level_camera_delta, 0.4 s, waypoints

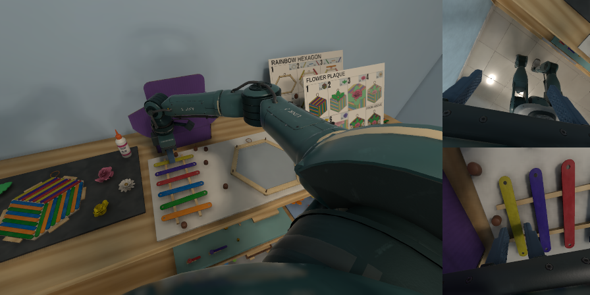R -184 484 484, 0 100 0, 35 0 -94, 26. L -327 193 -44, 0 100 0, 75 0 66, 110. Base. Head -41 42. Camera 524, 0 67 74, 100 0 0

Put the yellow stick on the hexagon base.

R500512500 B500500500
